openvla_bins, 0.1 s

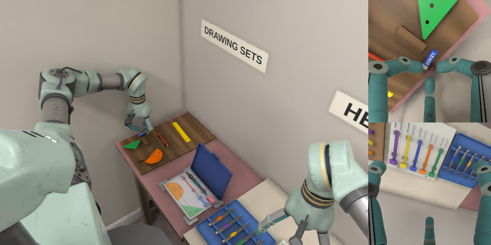R 251 248 630, 2 74 67, -41 -61 68, 142, tips 0 -82 147, 71 41 147, -71 41 147. L -171 26 1165, 2 74 67, -98 14 -12, 24, tips 0 21 133, 18 -10 133, -17 -10 133. Base. Camera 1505, -2 -74 -67

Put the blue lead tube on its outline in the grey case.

128 128 128 128 128 128 255 128 128 128 128 128 128 128 128 128 128 130 130 128 126 127 44 128 128 128 128 128 128 128 128 128 128 128 128
